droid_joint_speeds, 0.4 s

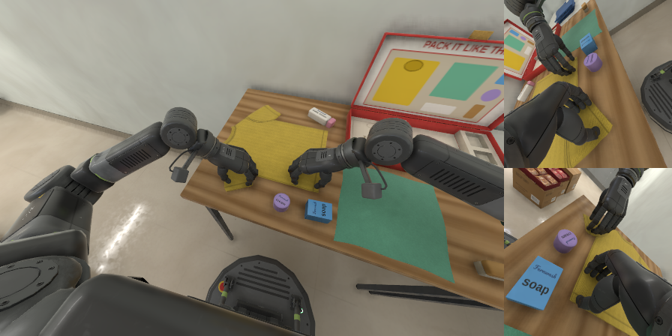R joints 80 45 -76 116 89 -61 -19, 411 -64 16, 1 0 -100, 8 100 0, 46, tips 15 17 125, 21 77 125, 4 78 125, -12 76 122, -27 77 109. L joints 53 54 -45 127 85 -73 -20, 374 136 16, 1 0 -100, -17 98 0, 44, tips 15 -18 124, 21 -77 126, 4 -78 125, -12 -75 122, -27 -77 109. Torso joints 186. Base. Camera 145 19 456, 53 16 -83, 24 -97 -4

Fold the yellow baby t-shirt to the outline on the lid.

[0.00, -0.02, -0.01, 0.00, -0.02, 0.00, 0.03, 1.00, 0.004, 0.052, -0.016, 0.000, -0.037, -0.009, -0.001, -0.024, -0.006, 0.000, -0.015, 0.000, 0.000, -0.015, 0.000, 0.01, -0.02, -0.01, 0.00, -0.02, -0.01, 0.02, 1.00, 0.004, -0.056, -0.015, -0.003, 0.037, -0.009, 0.000, 0.025, -0.003, 0.000, 0.015, 0.000, 0.000, 0.012, 0.000, 0.001, 0.000, 0.000, 0.000]
